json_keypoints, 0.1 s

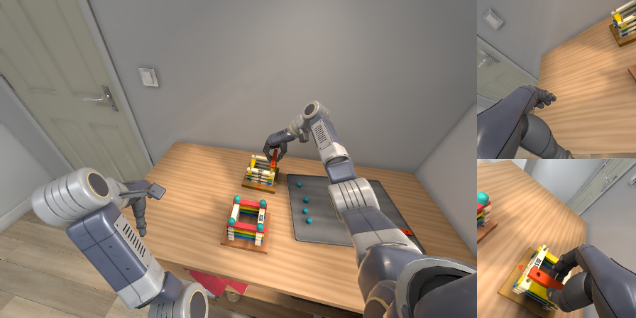R 649 -308 144, 0 0 -100, 52 85 0, 13, tips 15 33 124, 23 60 125, 6 61 124, -10 42 56, -22 41 51. L 456 143 203, 0 0 -100, -99 12 0, 96, tips 15 12 123, 21 -106 124, 4 -106 125, -13 -107 122, -28 -104 102. Base. Camera 117 -22 625, 75 -19 -64, -24 -97 0
{"right": {"points": [649.8, -308.2, 264.3, 640.6, -322.3, 144.4, 657.7, -294.2, 144.3], "thumb": [14.7, 32.8, 123.9], "index": [23.3, 60.4, 125.3], "middle": [5.8, 60.9, 124.4], "ring": [-9.9, 42.3, 56.0], "little": [-22.1, 41.4, 50.9]}, "left": {"points": [455.8, 142.6, 323.3, 398.2, 149.8, 203.4, 513.4, 136.1, 203.3], "thumb": [15.1, 12.0, 123.1], "index": [21.1, -105.7, 124.2], "middle": [4.0, -106.2, 125.3], "ring": [-12.5, -106.9, 121.5], "little": [-28.1, -104.4, 102.2]}, "base": [0.0, 0.0, 0.000]}

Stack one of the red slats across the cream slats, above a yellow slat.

{"right": {"points": [650.4, -308.2, 254.0, 644.6, -316.6, 134.0, 655.2, -299.7, 133.9], "thumb": [16.7, 50.9, 117.9], "index": [22.6, 51.4, 122.3], "middle": [5.5, 52.9, 120.8], "ring": [-10.0, 41.6, 56.2], "little": [-21.5, 41.6, 51.6]}, "left": {"points": [455.7, 142.6, 323.4, 398.1, 149.9, 203.4, 513.3, 136.1, 203.3]}, "base": [-0.1, -0.2, 0.000]}
